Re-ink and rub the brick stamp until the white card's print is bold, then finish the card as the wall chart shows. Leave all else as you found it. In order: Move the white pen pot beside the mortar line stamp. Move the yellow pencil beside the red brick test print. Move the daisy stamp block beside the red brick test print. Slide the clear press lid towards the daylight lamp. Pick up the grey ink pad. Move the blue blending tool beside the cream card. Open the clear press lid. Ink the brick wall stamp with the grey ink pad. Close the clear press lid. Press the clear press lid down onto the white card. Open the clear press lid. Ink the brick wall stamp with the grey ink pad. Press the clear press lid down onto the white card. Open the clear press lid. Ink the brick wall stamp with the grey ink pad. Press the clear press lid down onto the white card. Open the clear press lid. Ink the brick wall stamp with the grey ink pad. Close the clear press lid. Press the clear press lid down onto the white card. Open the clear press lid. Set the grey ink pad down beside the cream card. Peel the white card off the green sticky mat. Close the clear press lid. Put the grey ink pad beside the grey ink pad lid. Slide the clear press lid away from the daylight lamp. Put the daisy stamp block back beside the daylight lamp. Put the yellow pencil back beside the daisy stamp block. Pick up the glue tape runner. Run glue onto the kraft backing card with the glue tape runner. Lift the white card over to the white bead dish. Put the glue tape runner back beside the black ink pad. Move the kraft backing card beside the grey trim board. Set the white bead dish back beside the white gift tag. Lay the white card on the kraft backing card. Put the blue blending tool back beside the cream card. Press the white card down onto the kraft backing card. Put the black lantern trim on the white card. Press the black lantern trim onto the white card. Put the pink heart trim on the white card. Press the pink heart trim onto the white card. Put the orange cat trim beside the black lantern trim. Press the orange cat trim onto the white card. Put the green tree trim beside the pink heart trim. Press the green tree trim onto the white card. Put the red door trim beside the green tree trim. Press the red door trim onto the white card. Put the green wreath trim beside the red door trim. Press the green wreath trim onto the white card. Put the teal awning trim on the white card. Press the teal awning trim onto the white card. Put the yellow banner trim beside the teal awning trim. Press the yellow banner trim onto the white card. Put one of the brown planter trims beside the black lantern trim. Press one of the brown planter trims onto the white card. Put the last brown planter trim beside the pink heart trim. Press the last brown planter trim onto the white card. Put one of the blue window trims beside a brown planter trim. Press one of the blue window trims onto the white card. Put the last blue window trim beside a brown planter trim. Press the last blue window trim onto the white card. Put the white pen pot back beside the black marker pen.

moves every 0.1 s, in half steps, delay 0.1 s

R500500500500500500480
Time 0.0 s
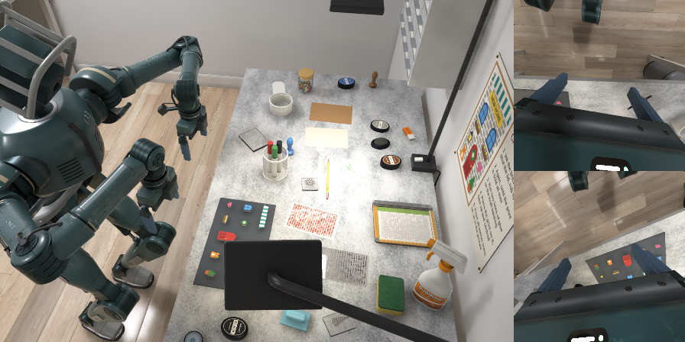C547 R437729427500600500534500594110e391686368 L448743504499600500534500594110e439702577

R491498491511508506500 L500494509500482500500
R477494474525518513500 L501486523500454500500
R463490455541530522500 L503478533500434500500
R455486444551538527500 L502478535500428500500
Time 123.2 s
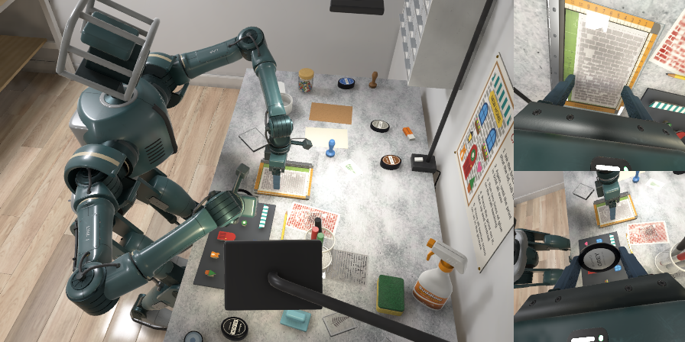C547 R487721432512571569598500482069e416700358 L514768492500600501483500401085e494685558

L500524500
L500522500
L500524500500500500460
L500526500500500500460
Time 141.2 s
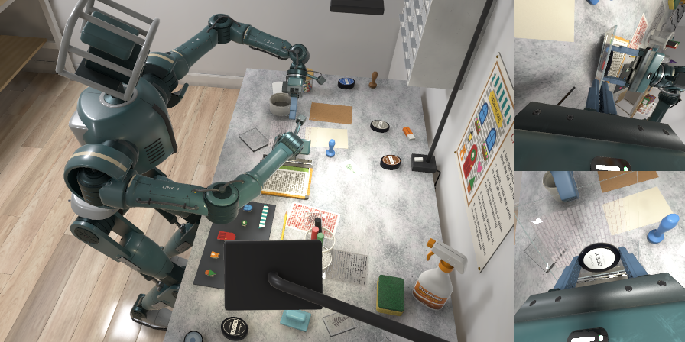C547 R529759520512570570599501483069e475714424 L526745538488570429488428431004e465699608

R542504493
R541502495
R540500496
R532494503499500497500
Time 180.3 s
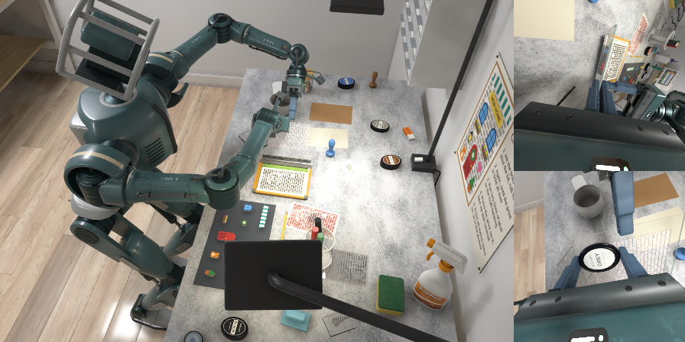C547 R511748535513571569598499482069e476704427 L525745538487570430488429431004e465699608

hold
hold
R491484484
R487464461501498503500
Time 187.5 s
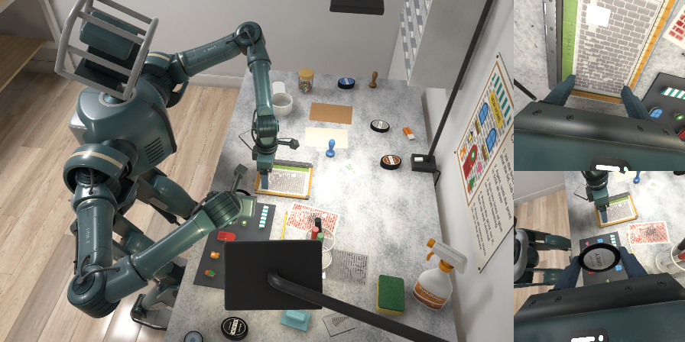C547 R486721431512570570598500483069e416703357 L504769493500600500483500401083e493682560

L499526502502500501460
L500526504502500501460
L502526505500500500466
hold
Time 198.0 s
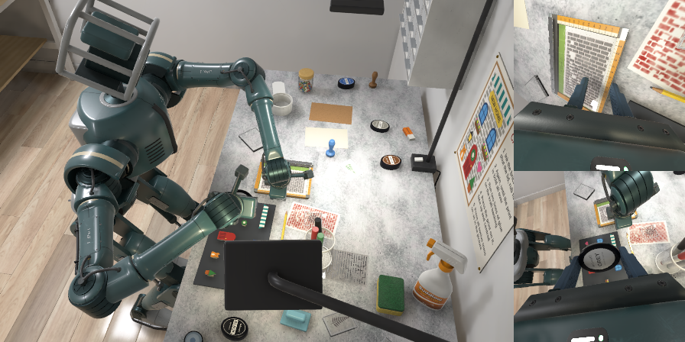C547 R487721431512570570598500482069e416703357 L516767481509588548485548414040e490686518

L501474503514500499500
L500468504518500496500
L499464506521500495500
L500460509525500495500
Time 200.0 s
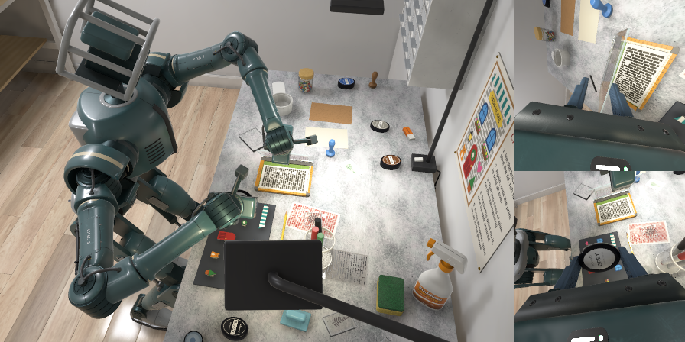C547 R487721431512570570598500482069e416703357 L519738497512574566487567427040e486669525

L502496505490498502494
L502494513480498503500
L502492517476498503500
L502494517475498505490
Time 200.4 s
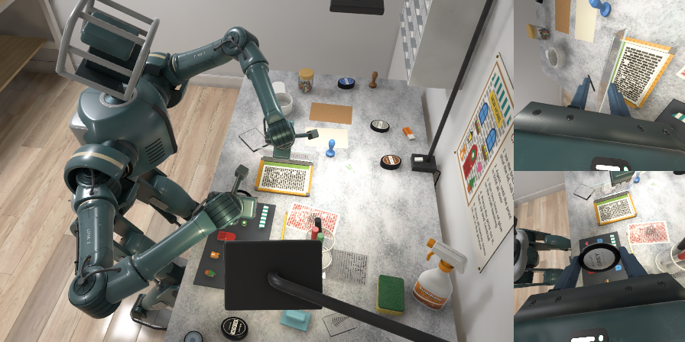C547 R487721431512570570598500482069e416703357 L519737499510581557487558420034e486667532

L506492523471500507500
L507492533467500507489
L505492537463500505500
L505494537463500505497
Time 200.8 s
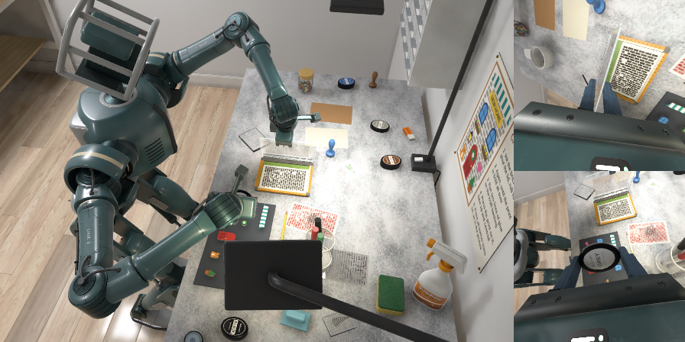C547 R487721431512570570598500482069e416703357 L520735505506593537485537408014e486665550

L506494540462500507500
L507494542464500508500
L506496535468500505500
L506498528473500504500
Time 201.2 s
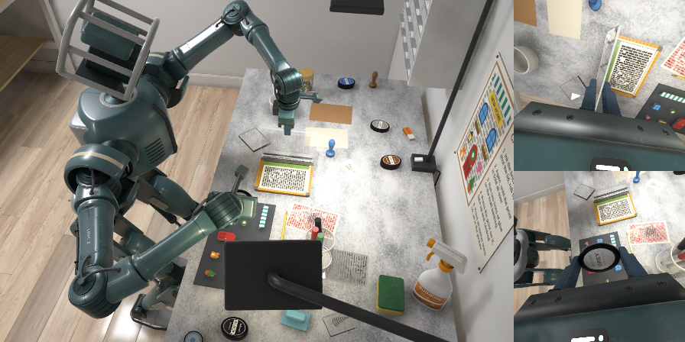C547 R487721431512570570598500482069e416703357 L521734513502599511484511402012e483668571

L504500522478500504500
L505500525477500506500
L505502532472500506500
L507504542466500505500e470534574
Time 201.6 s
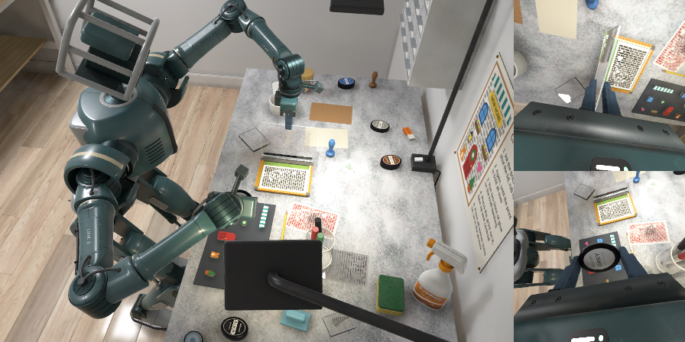C547 R487721431512570570598500482069e416703357 L522734518499600493484492402012e480674584

L508508545463500505500
L507510547462500507500
L508514545462500507500
L509516543462500507508
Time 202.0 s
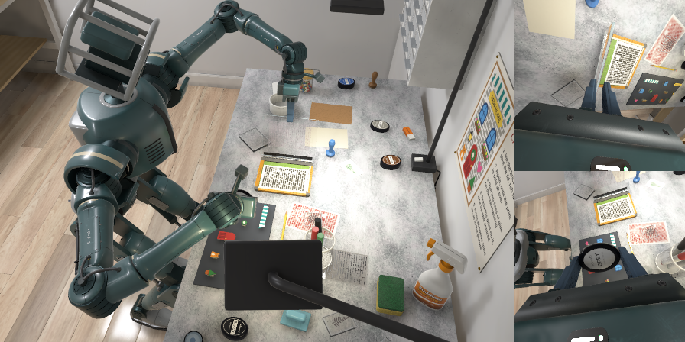C547 R487721431512570570598500482069e416703357 L523736528495594466485465407012e472684599

L507516538465500506500
L506514531468500505514
L504516527468500505500
L505520530468500505511
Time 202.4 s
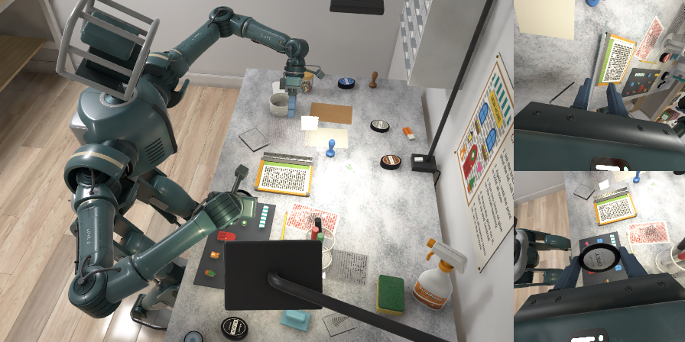C547 R487721431512570570598500482069e416703357 L525739535491582443487443419030e467693606

L505522530478500504500
L505524525487500502500
L505532525500500500500
L504542527510500498500
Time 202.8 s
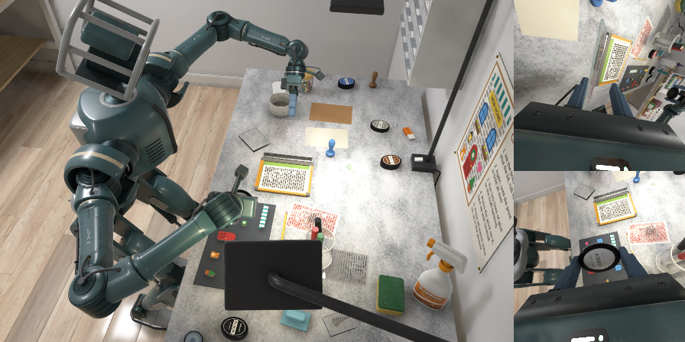C547 R487721431512570570598500482069e416703357 L526745541490575435488434426040e464697609

L505548525515500497500
L504552522517500498500
L502554517520500497500e511496492
L502554513520500497500
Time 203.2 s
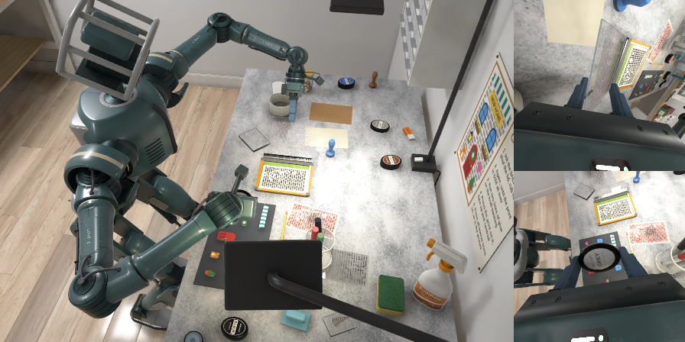C547 R487721431512570570598500482069e416703357 L526756546491583445487444418040e465698608

L502546508515500497500
L501544507510500498500
L500536504507500499500
L501526503505500498500
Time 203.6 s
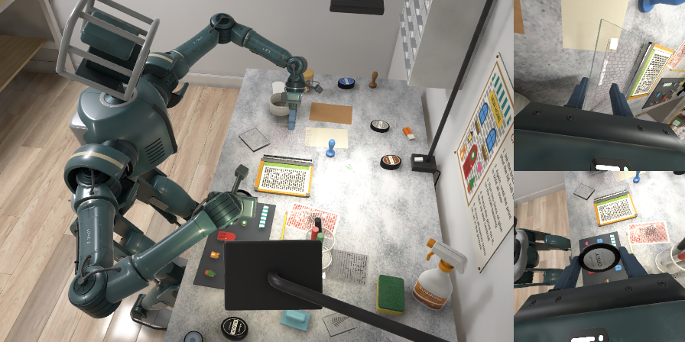C547 R487721431512570570598500482069e416703357 L527765547492588452486452414040e467699607

L500512504
L501504507
L501500507
L501500507
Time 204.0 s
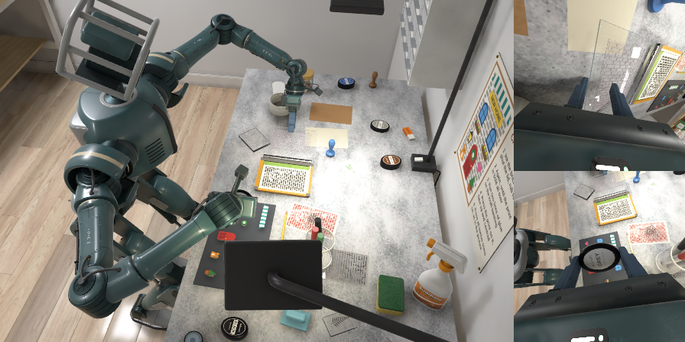C547 R487721431512570570598500482069e416703357 L527767548493588453486453413040e466699607

L501500507
L502500510
L503498511
L503500511
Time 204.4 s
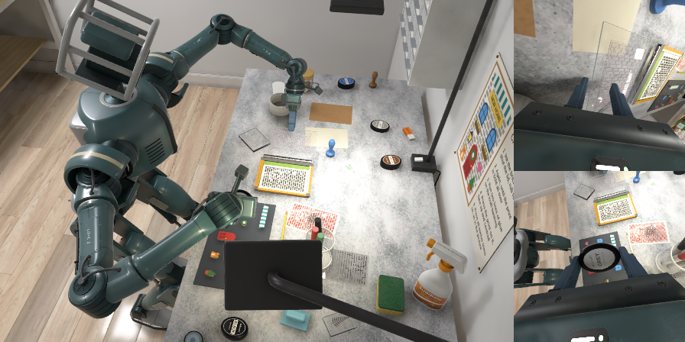C547 R487721431512570570598500482069e416703357 L527767551493588453486453413040e466699608

L501500507
hold
hold
hold
R507496529513498498500 L500472500
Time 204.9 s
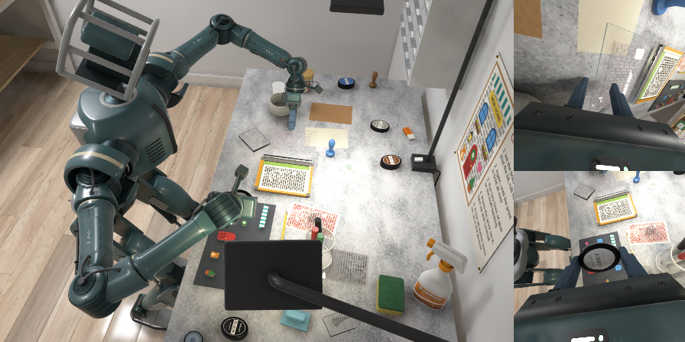C547 R487721431512570570598500482069e416703357 L527767551493588453486453413040e466699608

R513492561527496496500e520508506 L501442503
R518488589541494495500e530516507 L501416503
R523484603551492493500e541530513 L496406498499500502532
R523482610556492493500e550542517 L488404476489498503500
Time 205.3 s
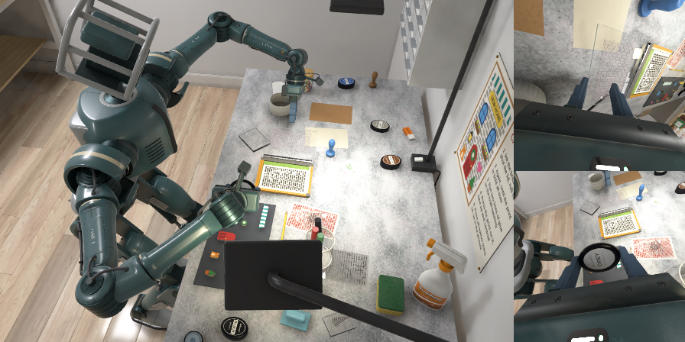C547 R489719445511553584599501486069e423707359 L527754552493588453486453413040e464696609

R523482610556492493500 L478410452478498504500
R523484603551494493500 L463434428466498505500
R521484593548494494500 L455450410457496504500
R516486572540496494500 L452458402452496506500
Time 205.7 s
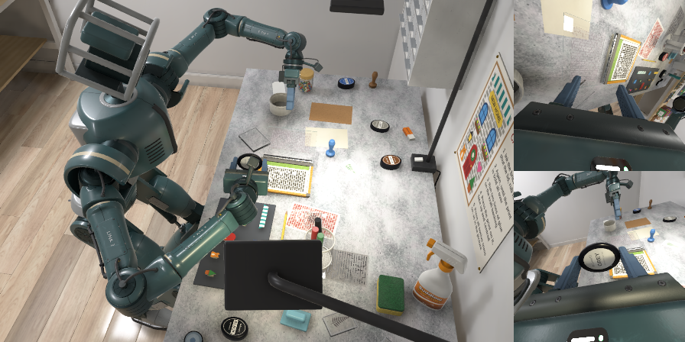C547 R494716467507518598600501493069e435719366 L522737540492578438489437423072e460696611

R511490551528498494500 L452458402452496506500e486508509
R507494526514500499500 L451460404452496506500
L452458402452496506500
R500500500500500500500 L451460404452496506500
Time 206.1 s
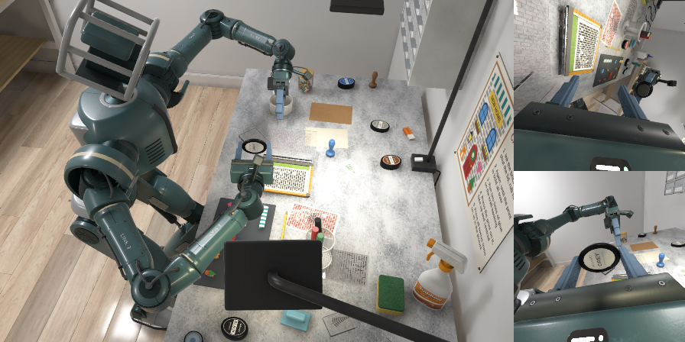C547 R496714477505500600600500495069e439726370 L512728519492552415493415448072e458698613

L453458405452496504500
L452458407452496504500
L454458408452496506500
L459464410459496505500
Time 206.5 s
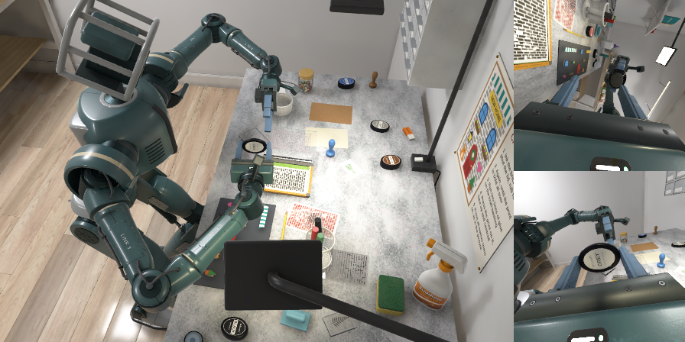C547 R496714477505500600600500495069e439726370 L502719499493520402497402480072e461703612

L467472417466496505500
L478484430
L490496447493498501500
L497498471
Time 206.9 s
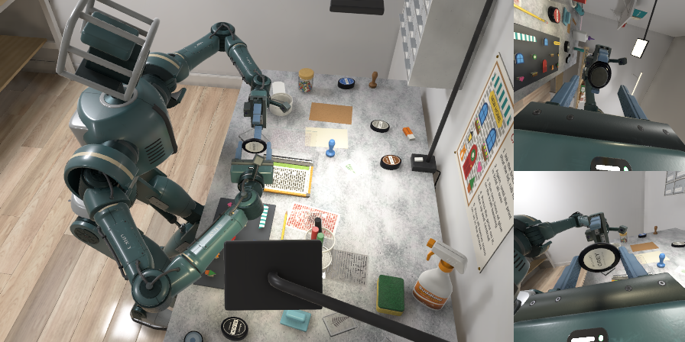C547 R496714477505500600600500495069e439726370 L496714483494501400500400499072e469707606

L500502491
hold
hold
hold
L498502487
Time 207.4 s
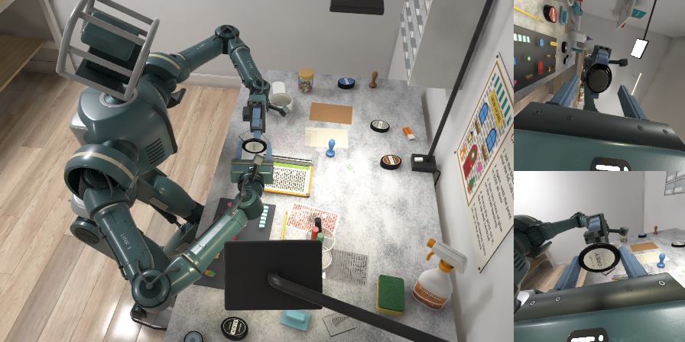C547 R496714477505500600600500495069e439726370 L496714481495501400500400499072e470708605

L497502476e518502483
L497502471498500499500e521500482
L497502476
L499502486
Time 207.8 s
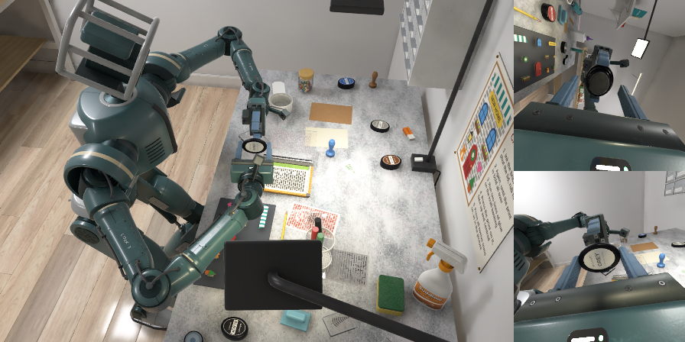C547 R496714476505500600600500495069e439726370 L496714476495500400500400500072e474708601

hold
hold
L500500500499502502460
L500500500499502502460
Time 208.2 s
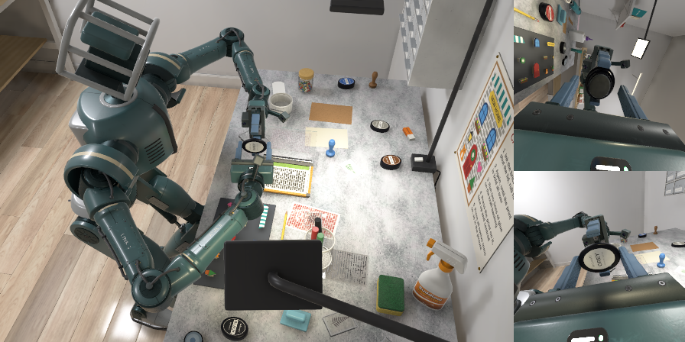C547 R496714477505500600600500495069e439726370 L495714475494500400500400500070e474708601

L500500500500500500460
L500500500500500500460
L500500500500500500460
L500502500500500500490
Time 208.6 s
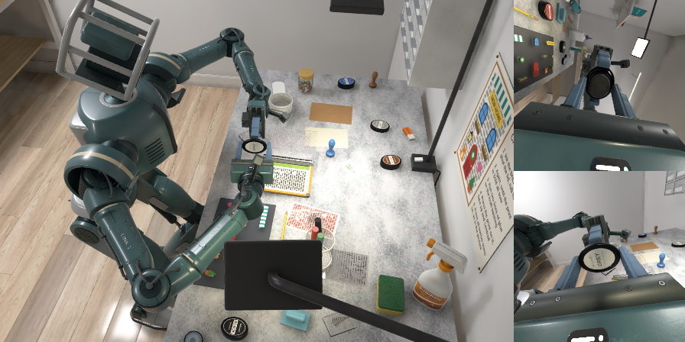C547 R496714477505501600600500495069e439726370 L496714475494500400500400500046e475708601

L500502500500500500490
L500502500500500500490
L500502500500500500490
L500502500502500501490
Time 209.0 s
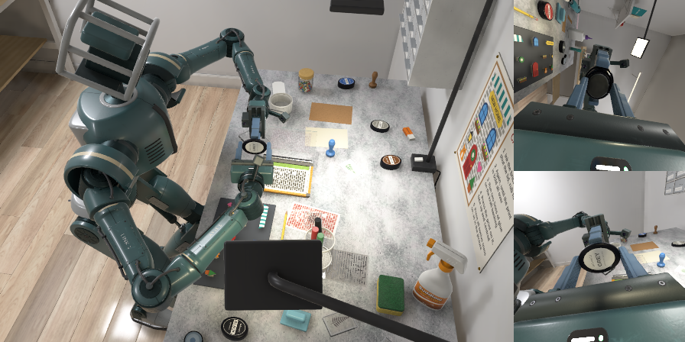C547 R496714477505501600600500495069e439726370 L495714475494499400500400501042e475709601

L500502500502500501490
hold
hold
L500500500500500500500
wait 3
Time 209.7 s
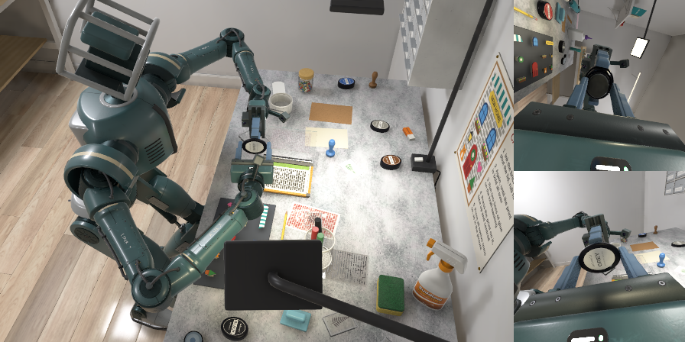C547 R496714477505501600600500495069e439726370 L495714475494499400500400501041e475708601

L500500500
hold
hold
hold
L500500500500500500518
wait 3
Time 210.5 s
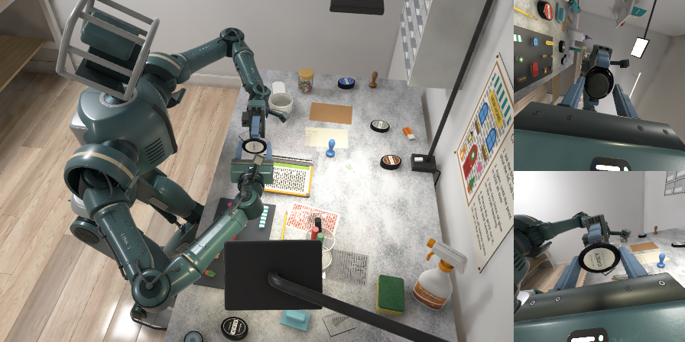C547 R496714477505500600600500495069e439726370 L495714475494499400500400501059e475708601

hold
L501502498
L500504496500500500460
L499504497501500498460
L500502500501500498460
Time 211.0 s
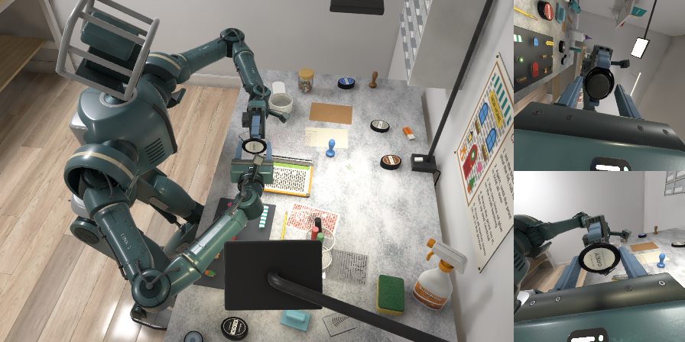C547 R496714477505501600600500495069e439726370 L496714475494499400500400501051e475709600

L500502500502500501490
L500500500501500503460
L500500500500500500490
L500502500500500500490
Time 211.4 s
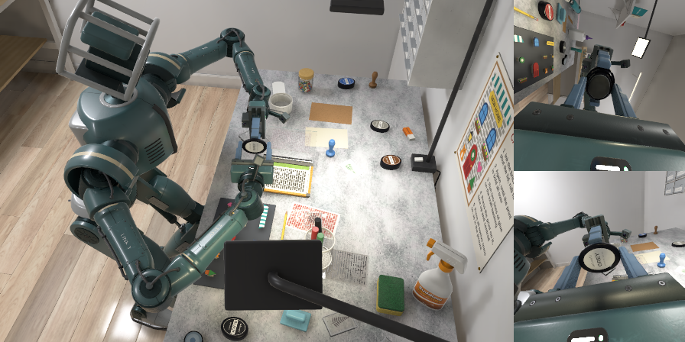C547 R496714477505500600600501495069e439726370 L495714475494500400500400500046e475708600

L500502500500500500490
hold
L500500500
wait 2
R500500500501500498515
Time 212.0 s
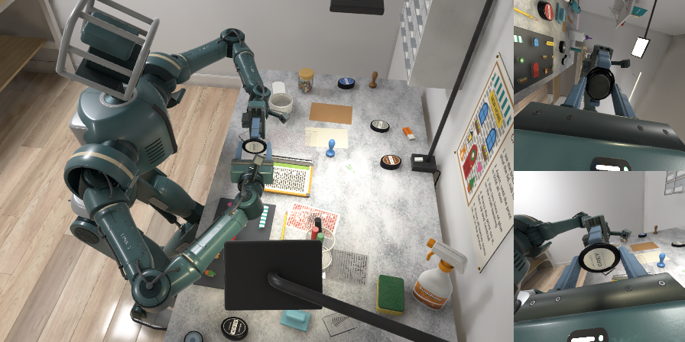C547 R496714477505501600600500495069e439726370 L495714475494499400500400501046e475709600

hold
R500500500500500500500
hold
hold
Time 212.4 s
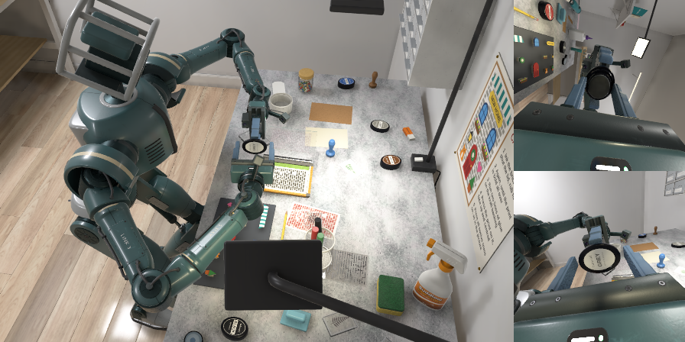C547 R496714477505500600600500495084e439726370 L495715475494500400500400500046e475708600

hold
R499500481
R496500460
R496500444
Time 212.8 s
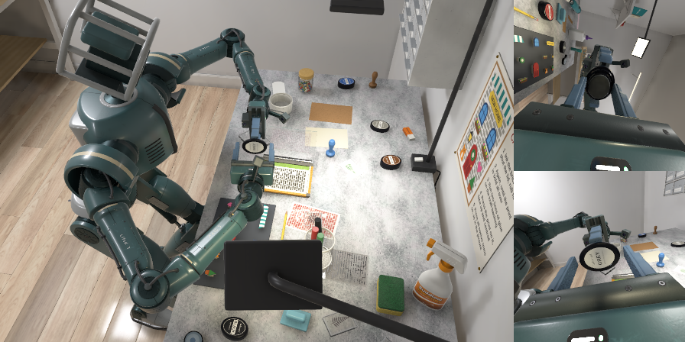C547 R495714472506501600600500494084e436726368 L495714475494500400500400500046e475708600

R496500444 L502502501504500500500
R498500453 L513514514522500498500
R499502468499502502491 L523528528539502496500e491420504
R504514497494518508500 L531536539550502495500
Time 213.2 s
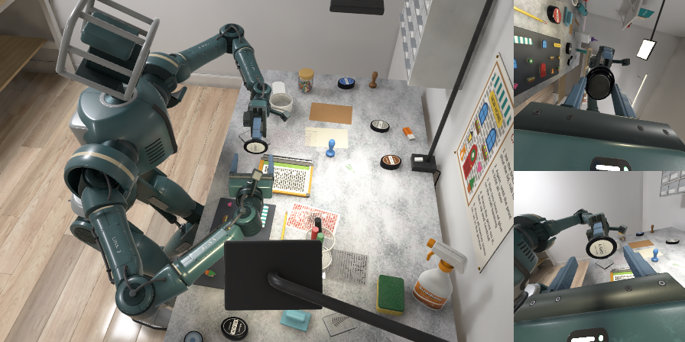C547 R495714463506501600600500494078e431725365 L498717478493513401498401487046e474700601

R510528524489536517500 L534540543555502495500
R513536536486548522500 L535538546556502493500
R513538534483548523500 L535538546554500492500
R511526526489538517500 L528528537542500493500e496444478
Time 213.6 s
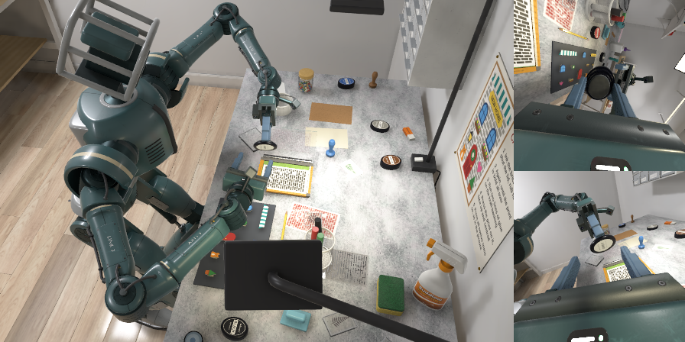C547 R497721469534514593593512464075e428717362 L505726487494550414494414450046e472680598

R506514519494526511500 L518518525530500495500e501472485
R503514515495518509500 L514514516522500498500
R502512517495516509500 L512514516519500499500
R501512514495518509500 L511514517519502499500e502484488
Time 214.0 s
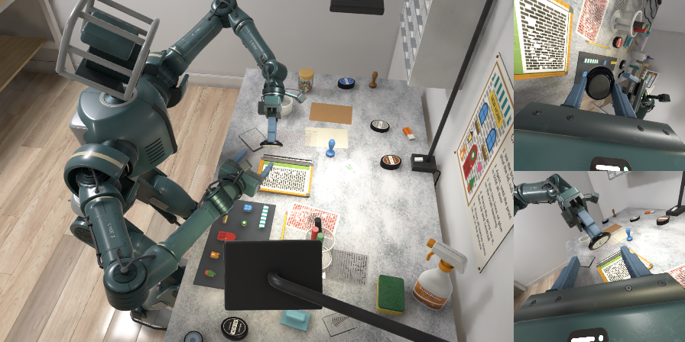C547 R498724473547520586585517450075e432698363 L508729492495565425492424435046e472675595

R504518514492524511500 L516516525526502498500e506488485
R511526517487534516500 L523522533537502495500e509484478
R514534521485544519500e559356620 L530528541547502493500e514482469
R513540523482550522500e560392629 L533532549551502493500e519484465
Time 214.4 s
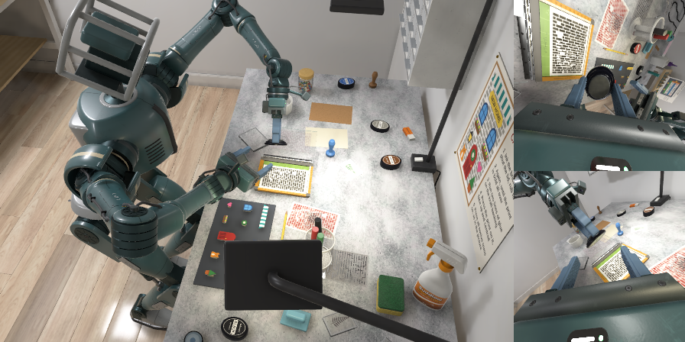C547 R500728477562531572569521431075e442668381 L513734498496582443489443419046e474672590

R511544526481552524500e558420637 L534532552553500494500e523488460
R507540529482550525500e546430651 L535532553553500494500e525492457
R505540530482550525500 L535530553556502493500e529500454
R505538530483550523500 L535528553556502493500e529498450
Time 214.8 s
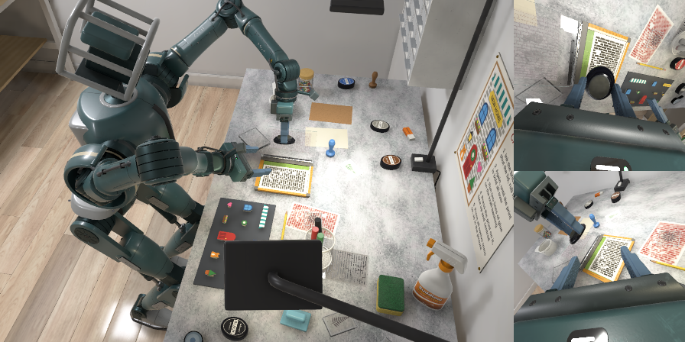C547 R502737483576550541536519409075e451653412 L520740510499598479487479403046e479671582

R503540529483550523500 L535528553556502493500e528500447
R504540527485550524500e499488638 L534528552556502493500e528504443
R506540528486548522500e514516602 L530532545551502493500e529516450
R513546532488540518500e540548566 L522550535537502495500e528528465
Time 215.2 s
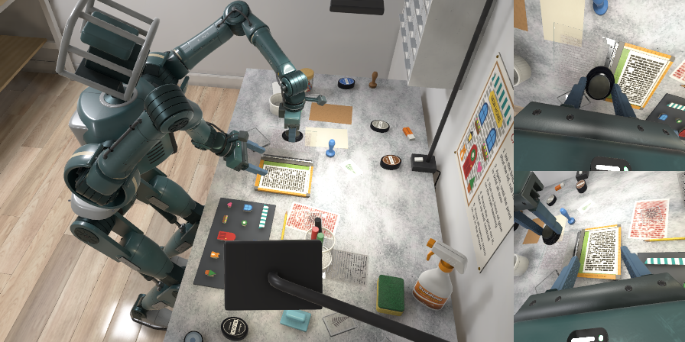C547 R503745489576565507499511401075e452650440 L527746521503598518485518403046e485672571

R524558535490530515500e561576539 L516564522522502498500
R540566539495516509500e571598515 L508560511
R548566537e569608498 L503546504e513530500
R544554528e551592493 L498526499
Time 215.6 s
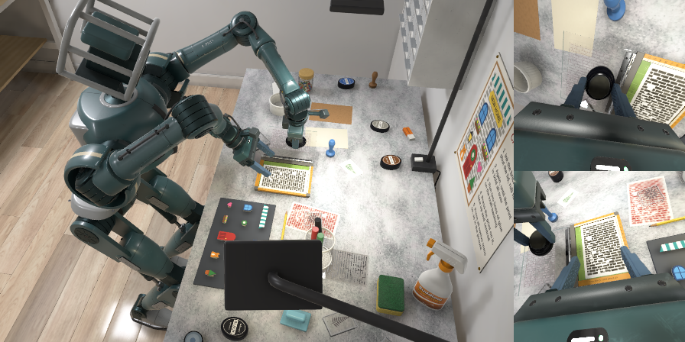C547 R510758497571570493484506401075e466669445 L529758524504596528485528405046e489678568

R531538519e531564494
R516518508e515532497
Re505510498 L500498500
hold
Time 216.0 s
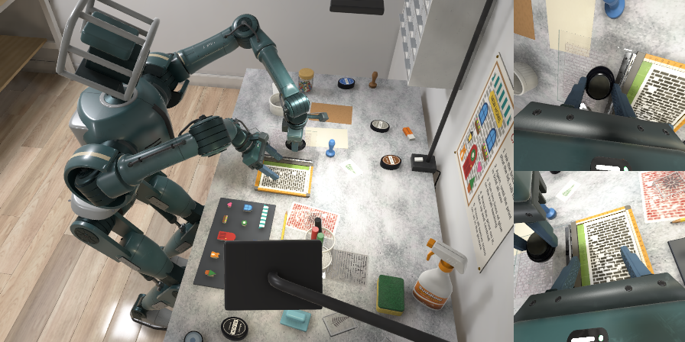C547 R514763500571570493484506401075e470677444 L529759524504596527485528405046e490679568

R500500500500500500500
hold
hold
R496512498500502500500e508520493 L495506479
R495524497e515538490 L488514459
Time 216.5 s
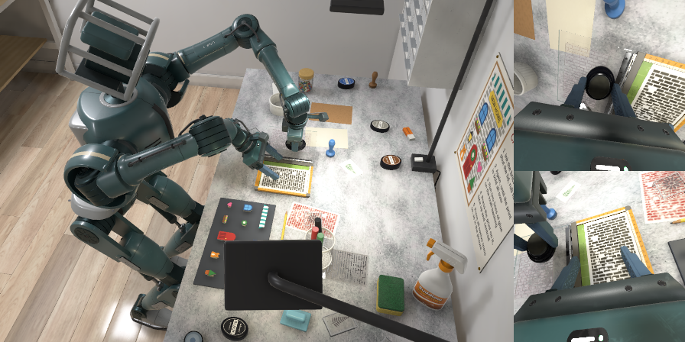C547 R514764500571570493484506402075e471679444 L529760522504596527485527405046e490679567

R496522498499502502500e511530492 L486520450501498498500
L488520455
R499500502500500500500 L491520466
L495518475
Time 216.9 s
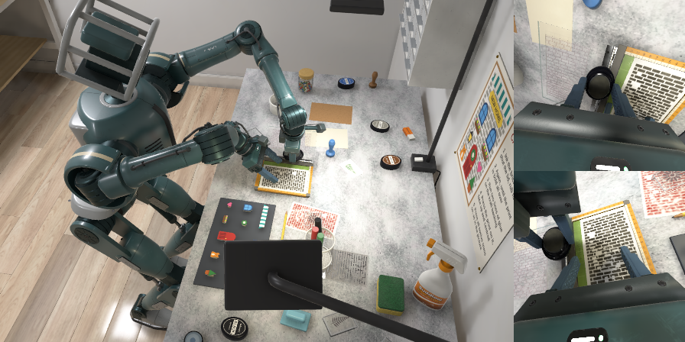C547 R513767499570570492483506402075e472683443 L526764513505596528486528405046e493681559

L498512487
L498504495
hold
hold
hold
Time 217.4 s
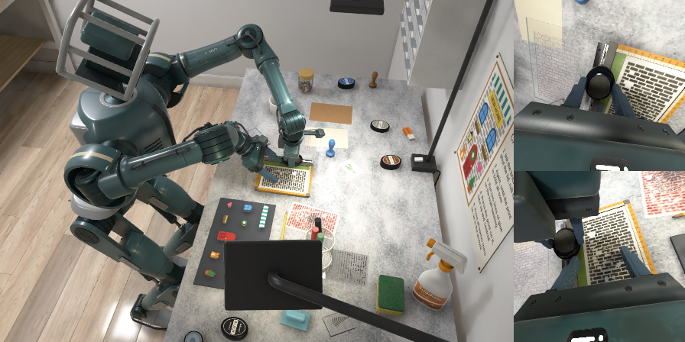C547 R513767499571570492483506402075e472683443 L526765511505596528486528405046e493682558

L500502500
hold
L502502501
L502502501
L500504500
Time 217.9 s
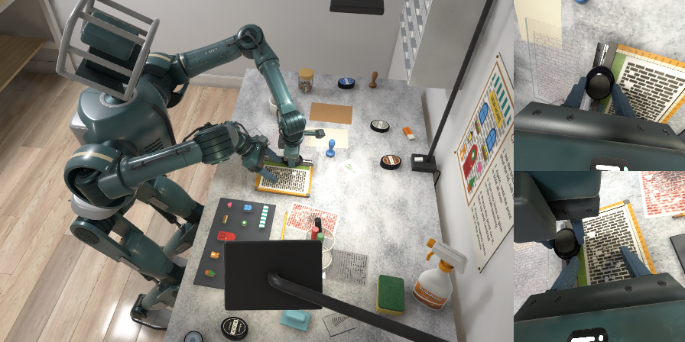C547 R513767499571570492483506402075e472683443 L526766511505596528486528405046e493682558

hold
L500504500
hold
L500504500
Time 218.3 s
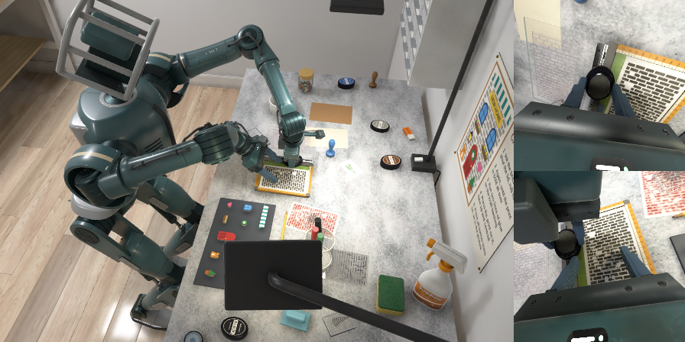C547 R513767499571570492483506402075e472683443 L526766511505596528486528405046e493683558

L500500500
hold
hold
hold
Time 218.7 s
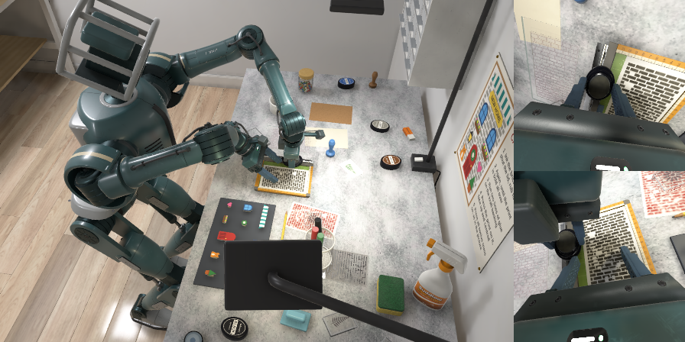C547 R513767499571570492483506402075e472683443 L526766511505596528486528405046e493683558

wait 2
R500506500 L499500502
R500514500e507522495 L499502502499502502500
R500518500e510530490 L499502502
R500518500e509530487
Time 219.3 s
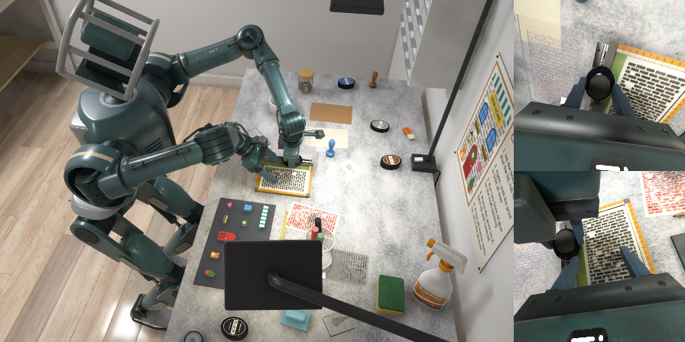C547 R513768499571570492483506402075e473686442 L526767512504596527485528405046e493683558

R500522500e507528490
R498526499e507530490
hold
hold
